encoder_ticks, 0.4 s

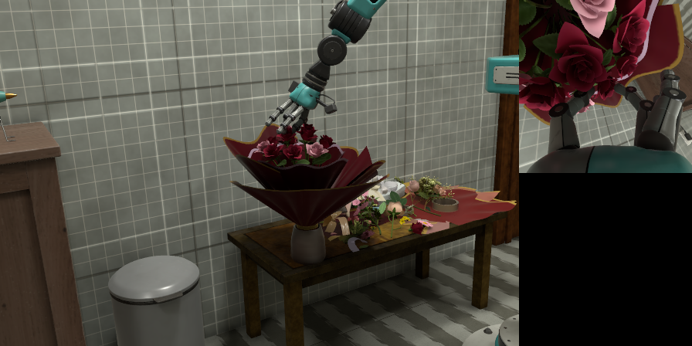R joints -58 71 74 2 5 -58, 395 587 378, 29 41 -86, -46 85 25, 26, tips 0 -22 122, 19 73 118, 0 18 123, -19 74 117. Camera -714 1235 604, 86 -43 -25, -46 -89 -6
1387,2851,2894,2065,2103,1393,26,0,-22,122,19,73,118,0,18,123,-19,74,117

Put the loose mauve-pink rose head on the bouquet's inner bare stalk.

1387,2852,2895,2065,2102,1393,11,0,-18,121,19,72,119,0,11,121,-19,72,118
